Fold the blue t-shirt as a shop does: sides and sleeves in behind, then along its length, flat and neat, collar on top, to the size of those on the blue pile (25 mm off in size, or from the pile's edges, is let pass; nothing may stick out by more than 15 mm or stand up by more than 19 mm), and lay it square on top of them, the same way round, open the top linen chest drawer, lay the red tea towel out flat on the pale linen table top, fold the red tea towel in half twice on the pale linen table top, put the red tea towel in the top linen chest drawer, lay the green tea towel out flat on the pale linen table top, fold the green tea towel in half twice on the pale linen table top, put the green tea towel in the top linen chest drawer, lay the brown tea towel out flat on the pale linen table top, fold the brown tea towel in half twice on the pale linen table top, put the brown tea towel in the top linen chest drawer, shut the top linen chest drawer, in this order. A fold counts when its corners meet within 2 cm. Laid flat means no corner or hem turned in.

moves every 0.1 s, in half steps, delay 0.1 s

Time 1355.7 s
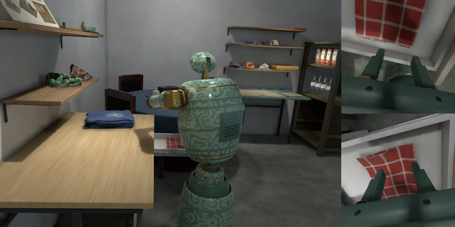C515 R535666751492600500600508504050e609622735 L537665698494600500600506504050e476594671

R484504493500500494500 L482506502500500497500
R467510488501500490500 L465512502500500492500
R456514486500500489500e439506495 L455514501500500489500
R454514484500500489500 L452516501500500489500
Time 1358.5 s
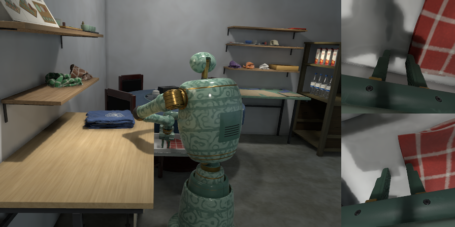C515 R499692738493600500600507504030e573627722 L499692697493600500600507504030e456610649

R500506500 L501506499
hold
hold
hold
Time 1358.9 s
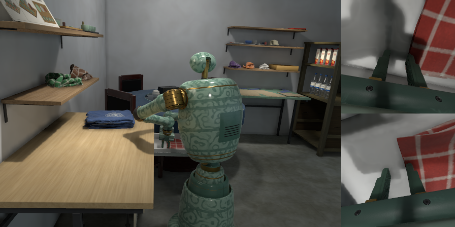C515 R499693738493600500600507504030e572627721 L499693697493600500600507504030e456611649

hold
R503502500 L500502500
R503504500 L503504500
R501506499 L503506500
hold
R501504499 L501504499
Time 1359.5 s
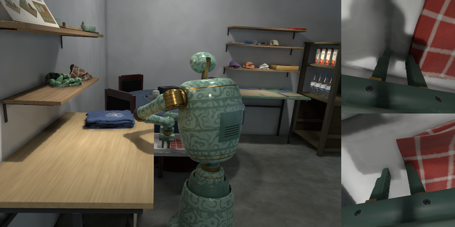C515 R499694738493600500600507504030e572627721 L500694697493600500600507504030e456611649

hold
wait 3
R503504500 L503502500
R506504500 L506502500
R508504500 L508504500
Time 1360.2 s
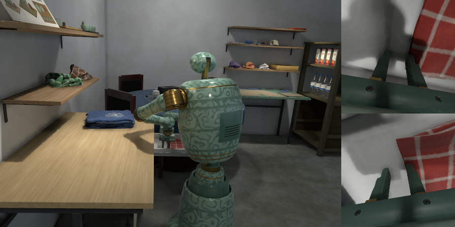C515 R500694738493600500600507504030e573627721 L500694697494600500600506504030e457611649

R511504500 L507504498
R511504500 L507502498
R508504500 L507502498
R508504500 L508504500
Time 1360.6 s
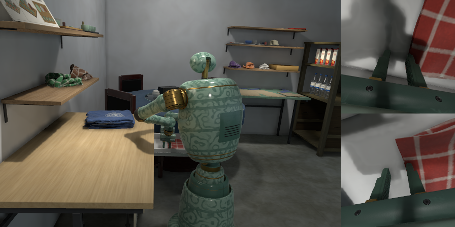C515 R501694738493600500600507504030e575628722 L502694697494600500600506504030e458611650

R510504498 L508504500
R508504500
hold
hold
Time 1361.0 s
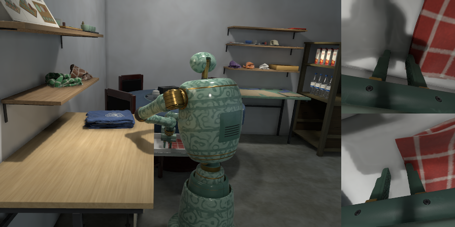C515 R502694738493600500600507504030e576628722 L503694697494600500600506504030e458612651

R503494500 L501488499
R503484500 L501476499
R500474500 L501472499
R500468497500500500505 L501478499500500500506
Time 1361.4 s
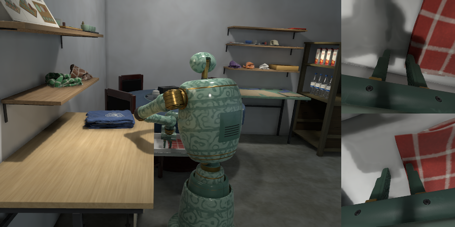C515 R502691738493600500600507504030e577628723 L503690697493600500600507504030e457610651

R503466500 L507488496499506499500
R504464501500500497504 L515496493498512496507
R506460503500500494500 L527500487498516496500
R506456503500500494505 L533500482498518496505
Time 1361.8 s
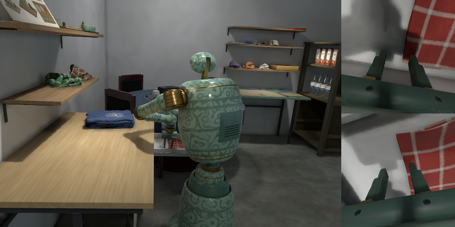C515 R503683739495600500600505504040e577626725 L506689696496600500600504496041e457609651

R507454504500500494500 L539500479501518496500
R510452507500500494505 L538500481501516496506
R509448508500500494500 L531500485498516496500
R510448507 L522502488498516496500
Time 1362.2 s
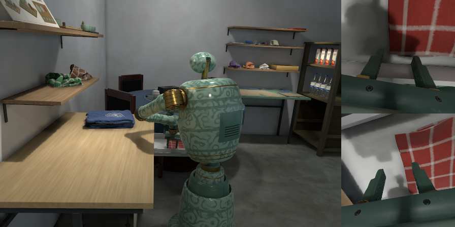C515 R505673740498600500600502504050e577622729 L513689692499600500599501484052e459611652

R507466504500500497500 L511502494
L503504497
L501508499
R500500500 L501512499
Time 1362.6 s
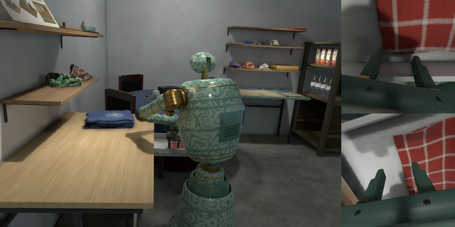C515 R505669741499600500600501504050e577620730 L515690691500600500598500480052e459612651

L500514497
L499516499
L500518500
L501518499
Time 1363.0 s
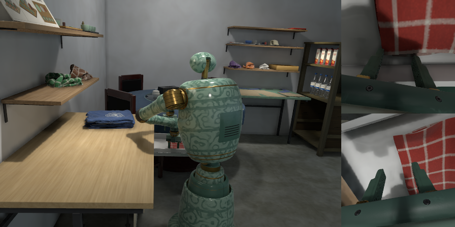C515 R505669741499600500600501504050e577620730 L515693691500600500598500480052e460614651

hold
hold
L500504500
hold
L500504497499502499496
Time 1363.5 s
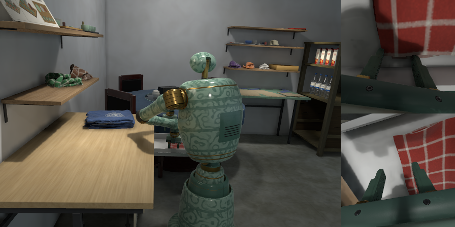C515 R505669741499600500600501504050e577620730 L515694691500600500598500480052e460614651

hold
L501504499499500499497
L501504499
hold
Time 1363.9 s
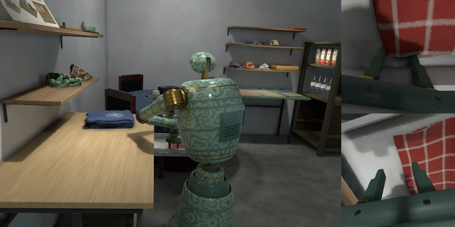C515 R505669741499600500600501504050e577620730 L515694691500600500598500480045e460614651

L501504499500500500497
hold
L501504499500500497496
hold
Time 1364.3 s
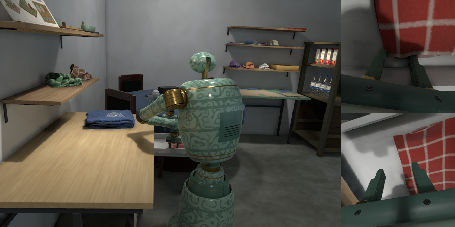C515 R505669741499600500600501504050e577620730 L515694691500600501598500480039e460614650

hold
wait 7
L500498497
L500490497
L501482499
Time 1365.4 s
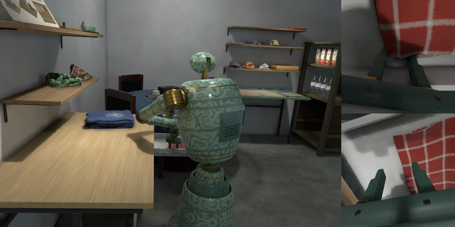C515 R505669741499600500600501504050e577620730 L515694691500600500598500480039e460614650

L501476499
L497474503499496499500
L492470512500490497500
L489466517500486494503
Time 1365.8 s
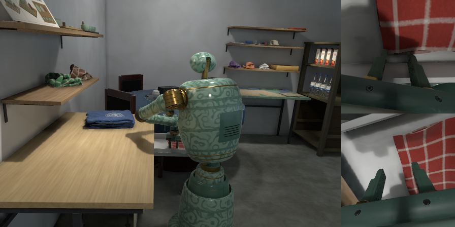C515 R505669741499600500600501504050e577620730 L514689692501600500598499482039e458611651

L488464519498484493500
L486466517498484493500
L486466517500484492500
L488466519500484492500
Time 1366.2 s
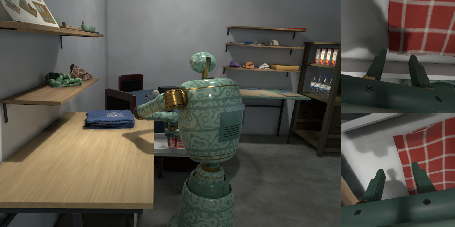C515 R505669741499600500600501504050e577620730 L511682696506600500600494493042e454607650

L488466519498484493500
L489474514500486494503
L496486507
L500496500
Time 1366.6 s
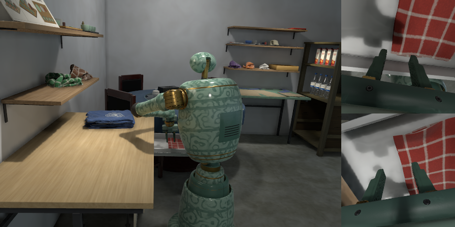C515 R505669741499600500600501504050e577620730 L509676699511599501599489504042e452604650

hold
hold
hold
hold
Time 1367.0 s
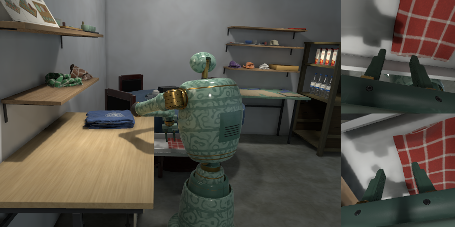C515 R505669741499600500600501504050e577620730 L509676699511599501599489504045e452604650

hold
R521500490500514500495 L503512489499500504506
R542500482500528500489 L505522477500500508514
R549502478497532500500 L506526473500500511500
R547504476497534500494 L504524476499500510507
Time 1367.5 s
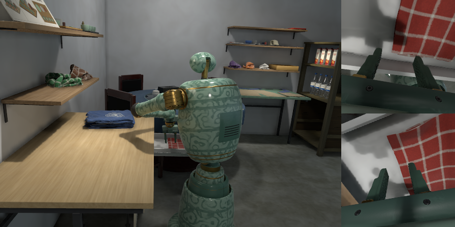C515 R511669739499600501600501491039e584622731 L509679696507600501600493504059e453606650

R546506475499534499500e544514500 L504524479500500508500
R546506475499534499495e542514499 L502524480500500508507
R543506475499534499500 L501522482499500510500
R542508473499534499494 L501520484499500510507
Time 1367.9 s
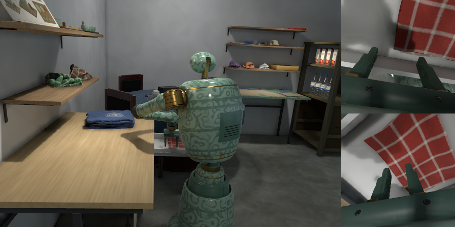C515 R520670734499600500594501467028e594625732 L510684692500600500600500504073e455608650

R537508472499532499500 L501518490500500511500
R535508472499532499494 L500516494500500508500
R533508471499534499500 L500518497500500506500
R530508471497534500494 L500516497
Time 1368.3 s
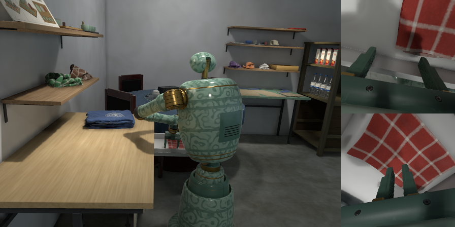C515 R528672728500600500583501444016e601626732 L510688690494600500600506504080e457610651

R526510470499534501500 L501516499
R523512470500532500500 L500514500
R523512467499532499500 L500514500
R522512463499532499500 L500514500
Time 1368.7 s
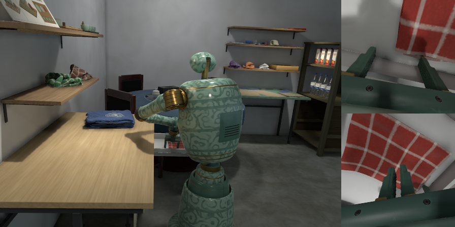C515 R534674722499600501567501426009e606627730 L510692690493600500600507504080e458612651

R522514460499530499500e515516484 L501512499
R520518456499530499503 L501510499
R519520454500530500503 L500506500
R517522453499532501495
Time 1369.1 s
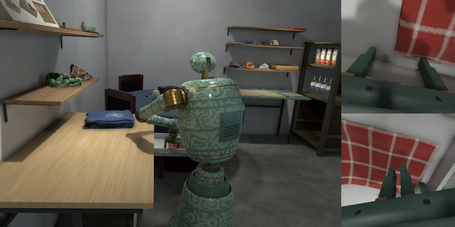C515 R538678713500600500548501412012e609631727 L510694690493600500600507504079e459613650

R517524453497532500500 L499504499
R516524457499530499495
R512524461500530500500
R510524469500532500500
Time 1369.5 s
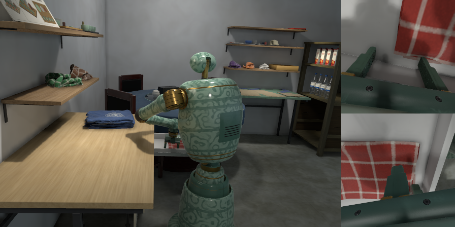C515 R542683704500600500526500404000e611635722 L510694690494600500600506504079e459613650

R508522477500532500500
R504522484499528499500
R501522493499518501500
R500520500
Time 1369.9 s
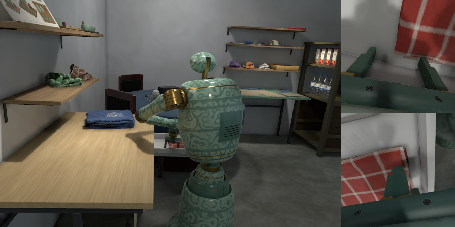C515 R543688699500600500505500400000e613637718 L510694690494600500600506504079e459613650

R500520500500500500500
R500518500
R500518500
R500518500
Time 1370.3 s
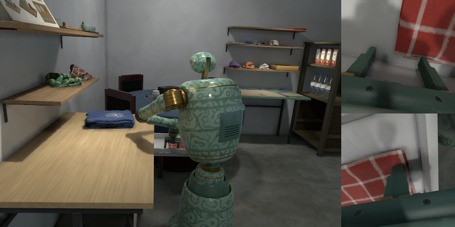C515 R543692699500600500504500400000e613638717 L510694690494600500600506504080e459613650

hold
hold
R500502500
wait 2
L499498499
L499488499
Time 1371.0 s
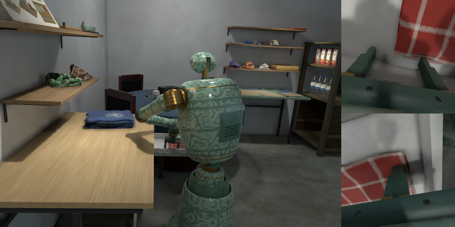C515 R543694699500600500504500400000e613639717 L510694690494600500600506504079e459613650

L497478500
L497474500
L491480497
L484490496
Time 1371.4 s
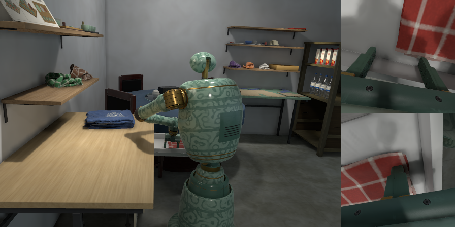C515 R543694699500600500504500400000e613638717 L510690690493600500600507504080e457610651

L479498493
L477500492
L483504495
L491510497
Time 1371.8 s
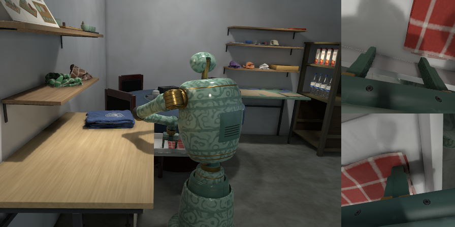C515 R543694699500600500504500400000e613638717 L505689688493600500600507504080e454609648

L499516499
R501502499 L500516500
L500516500
L500516500
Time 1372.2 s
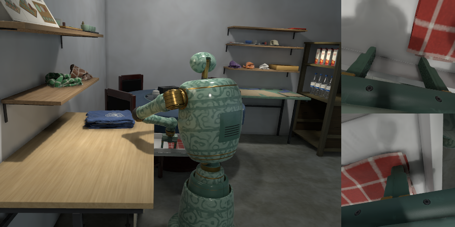C515 R543694699500600500504500400000e613639717 L505692688493600500600507504080e455611647

L501512499
hold
hold
R500504500
